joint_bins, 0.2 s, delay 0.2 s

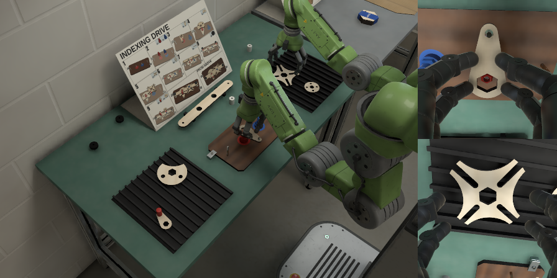R joints 7 11 59 45 115 154 -82, 572 -255 70, 0 0 -100, -98 -17 0, 87, tips 18 -51 147, 18 52 147, -18 51 147, -18 -51 147. L joints -14 -19 83 53 68 -157 -8, 475 98 71, 2 -1 -100, 0 100 -1, 16, tips 19 15 146, 18 -17 146, -18 -23 147, -18 24 147. Torso joints 694. Base. Camera -14 846 1114, 42 -47 -78, -75 -66 0

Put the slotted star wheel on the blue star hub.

128 128 124 130 130 125 130 176 128 128 128 128 128 128 128 128 128 128 128 128 128 128 121 135 123 133 124 3 128 128 128 128 128 128 128 128 128 128 128 128 128 128 128 128
